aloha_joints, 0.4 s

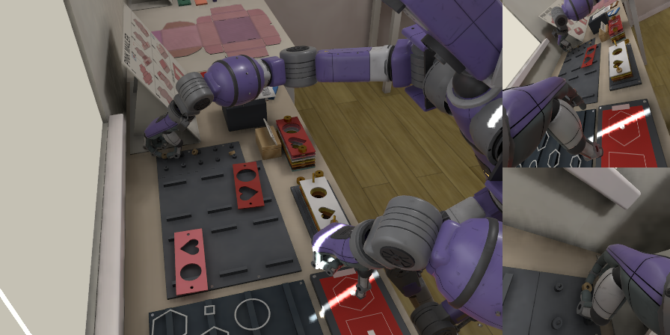R joints 116 36 -71 63 46 -74 54, 734 -299 0, 0 -1 -100, 89 -46 0, 4, tips 17 33 106, 18 59 108, 6 43 70, -10 41 62. L joints 140 76 -89 116 114 -67 -25, 466 230 98, 1 0 -100, -45 89 0, 46, tips 15 -5 125, 15 -88 126, 6 -43 74, -10 -40 66. Torso joints 247. Base. Camera 666 669 717, -12 -77 -63, -98 21 -7
[2.445, 1.335, -1.553, 2.016, 1.984, -1.165, -0.440, 0.48, 0.015, -0.005, 0.125, 0.015, -0.088, 0.126, 0.006, -0.043, 0.074, -0.010, -0.040, 0.066, 2.021, 0.637, -1.231, 1.103, 0.811, -1.294, 0.940, 0.04, 0.017, 0.033, 0.106, 0.018, 0.059, 0.108, 0.006, 0.043, 0.070, -0.010, 0.041, 0.062, 0.247, 0.000, 0.000, 0.000]

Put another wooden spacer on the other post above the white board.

[2.440, 1.225, -1.561, 1.981, 1.851, -1.101, -0.207, 0.48, 0.015, -0.006, 0.125, 0.015, -0.088, 0.126, 0.006, -0.043, 0.074, -0.010, -0.040, 0.066, 2.061, 0.652, -1.203, 1.139, 0.841, -1.347, 0.901, 0.01, 0.017, 0.034, 0.106, 0.018, 0.058, 0.108, 0.006, 0.044, 0.069, -0.010, 0.041, 0.062, 0.247, 0.000, 0.000, 0.000]
